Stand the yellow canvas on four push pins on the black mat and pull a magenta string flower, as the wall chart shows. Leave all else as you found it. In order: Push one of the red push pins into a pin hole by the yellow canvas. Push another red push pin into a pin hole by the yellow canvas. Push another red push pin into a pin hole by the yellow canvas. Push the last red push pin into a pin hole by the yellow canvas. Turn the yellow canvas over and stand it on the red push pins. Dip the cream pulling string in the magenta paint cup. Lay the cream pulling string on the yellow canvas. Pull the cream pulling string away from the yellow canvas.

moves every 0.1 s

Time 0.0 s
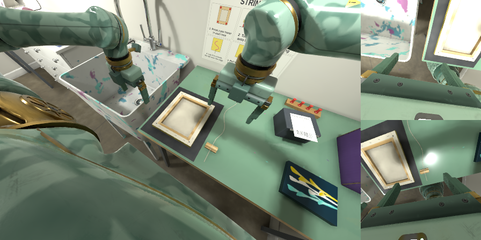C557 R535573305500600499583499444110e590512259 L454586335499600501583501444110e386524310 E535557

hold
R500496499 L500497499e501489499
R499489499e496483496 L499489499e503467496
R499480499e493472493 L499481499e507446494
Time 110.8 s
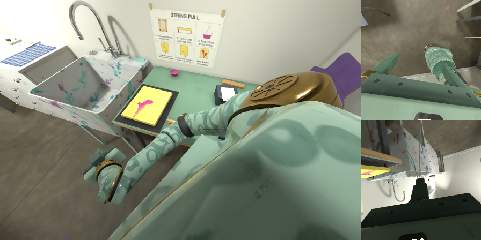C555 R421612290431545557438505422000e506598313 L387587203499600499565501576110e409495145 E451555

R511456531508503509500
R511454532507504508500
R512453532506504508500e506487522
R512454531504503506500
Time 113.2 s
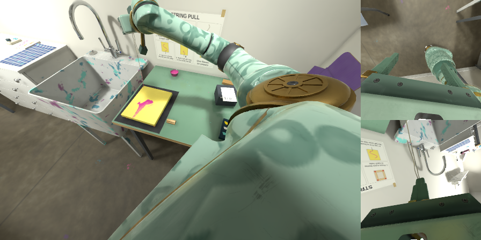C555 R446550403446540574418494443000e542554354 L387587203499600499565501576110e409495145 E451555

R532501545495503497500
R534501545495503497500
R535501545495503497500
R535501544495503496500
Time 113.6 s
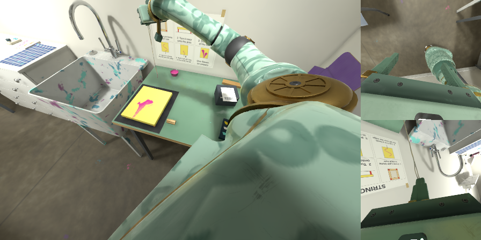C555 R459550423451549573415494447000e548550354 L387587203499600499565501576110e409495144 E451555

R534501543495503496500
R532501541495503496500
R530502538495504496500
R527501533495504496500
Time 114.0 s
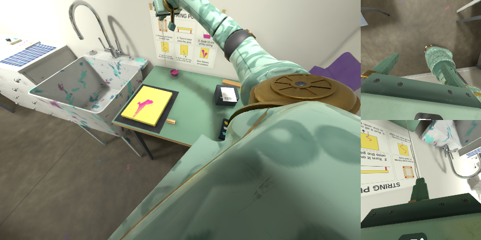C555 R473551441458557571413495451000e545546355 L387587203499600499565501576110e409495144 E451555

R524501529495504496500
R520501524495504496500
R516502519495503496500
R512501514496503496500
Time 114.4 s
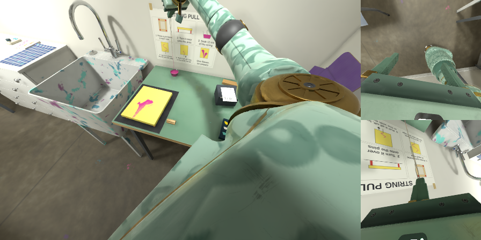C555 R482552453464564568410496456000e536539356 L387587203499600499565501576110e409495144 E451555

R508501509496504495500
R504501504496504495500
R501501500496503496500
R500500499
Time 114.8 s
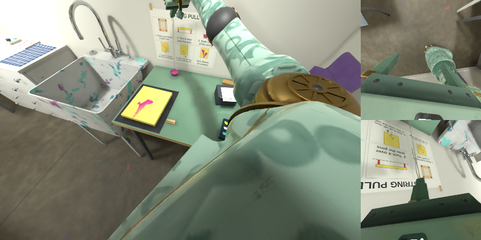C555 R484552455471570565408499460000e528533355 L387587203499600499565501576110e409495145 E451555

hold
R501499500500501499500
hold
hold
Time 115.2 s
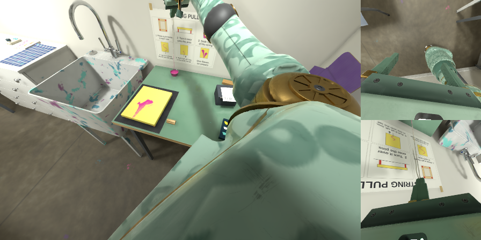C555 R484552455473571565408500461000e526531355 L387587203499600499565501576110e409495145 E451555

hold
hold
hold
hold
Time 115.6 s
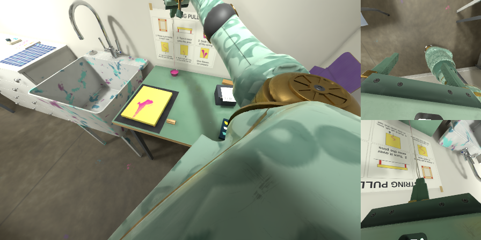C555 R484552455473571565408500461000e526531355 L387587203499600499565501576110e409495144 E451555

hold
hold
hold
hold
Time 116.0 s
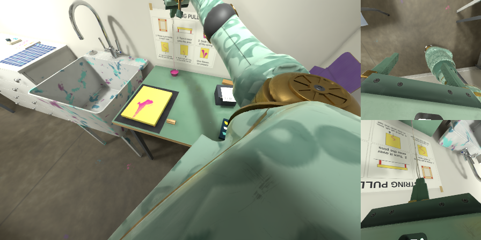C555 R484552455473571565408500461000e526532355 L387587203499600499565501576110e409495145 E451555

hold
hold
hold
hold
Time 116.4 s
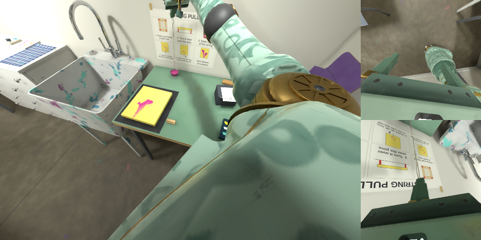C555 R484552455473571565408500461000e526532355 L387587203499600499565501576110e409495145 E451555

hold
R500511500
R500524500
R500531500
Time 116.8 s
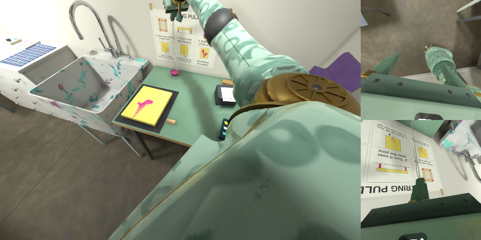C555 R484556455473571565408500461000e528535355 L387587203499600499565501576110e409495145 E451555

R500533500
R500537500
R500541500
R500544499
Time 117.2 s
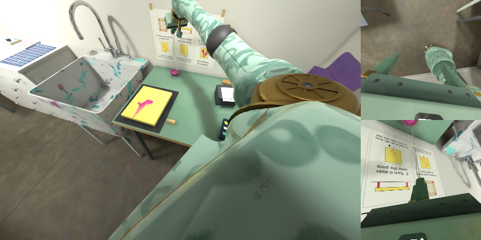C555 R484573455473571565408500462000e530544355 L387587203499600499565501576110e409495145 E451555

R500545499
R500544500
R502542499
R510537493
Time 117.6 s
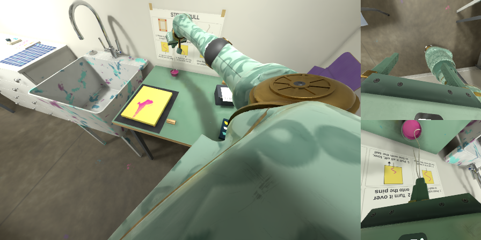C555 R484593455473571565408500461000e530552354 L387587203499600499565501576110e409495144 E451555

R519532488
R526526485
R528523482
R527523481500499500500e544506492
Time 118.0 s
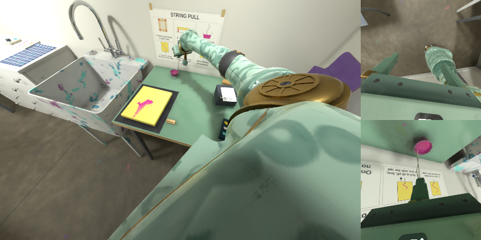C555 R494605449473571565408500462000e547561352 L387587203499600499565501576110e409495144 E451555

R526523482
R525525484
R523526486
R520527487
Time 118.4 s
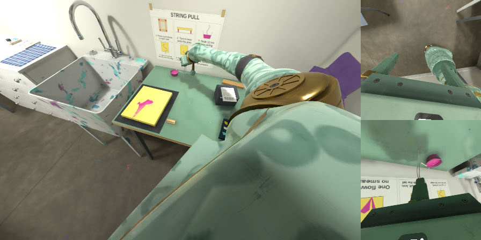C555 R504615443473571565408500461000e560562349 L387587203499600499565501576110e409495145 E451555

R518528488
R517529488
R517529489501500500500
R516526490
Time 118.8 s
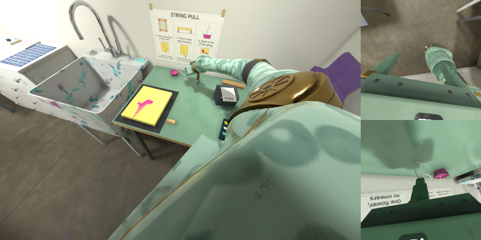C555 R512627438473571565408500461000e566564346 L387587203499600499565501576110e409495145 E451555

R513521492
R507512495
hold
R500500499
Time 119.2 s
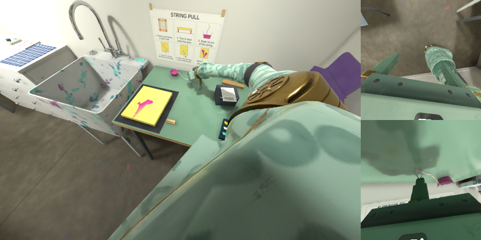C555 R516635435472570565408500461000e568565345 L387587203499600499565501576110e409495145 E451555

hold
R501500500500500500540
hold
hold
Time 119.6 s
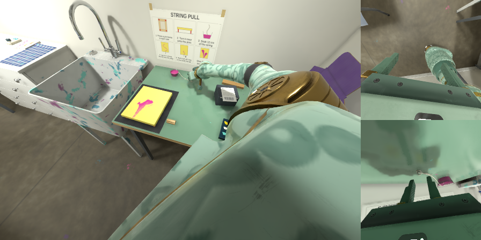C555 R516635435472570565408500461040e568565345 L387587203499600499565501576110e409495145 E451555

hold
hold
R500494500
R500486500
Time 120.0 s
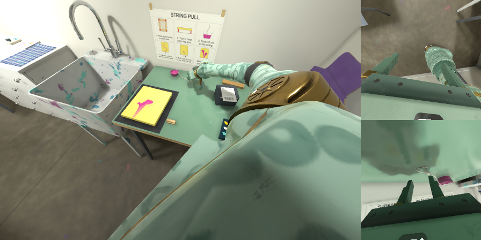C555 R516633435472570565408500461040e568565345 L387587203499600499565501576110e409495145 E451555

R500479499
R501477497
R503473493
R505467488
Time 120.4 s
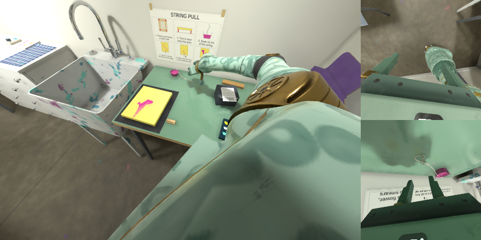C555 R517623433473570566408500461040e573559345 L387587203499600499565501576110e409495144 E451555

R506462485
R506460484499499500500
R506466485
R504474489
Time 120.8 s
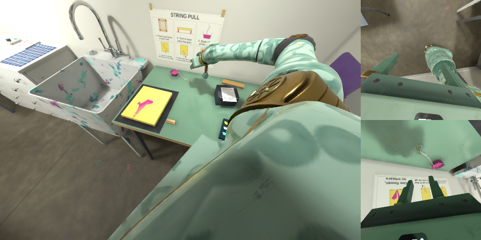C555 R519607427472571565408500461040e582545343 L387587203499600499565501576110e409495145 E451555

R503484493
hold
hold
hold
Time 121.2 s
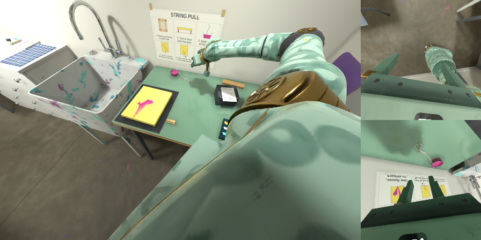C555 R520605426472571565408500461040e583541342 L387587203499600499565501576110e409495145 E451555

hold
hold
hold
hold
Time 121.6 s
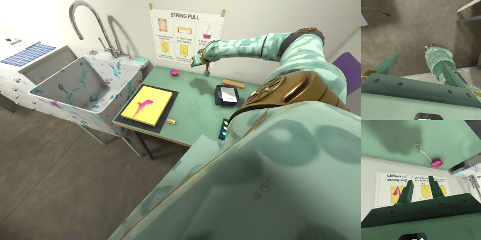C555 R520605426472571565408500461040e583541342 L387587203499600499565501576110e409495145 E451555

hold
hold
hold
hold
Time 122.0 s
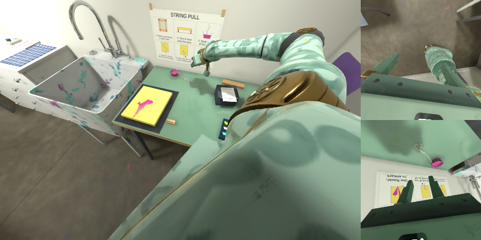C555 R520605426472571565408500461040e583541342 L387587203499600499565501576110e409495145 E451555

done
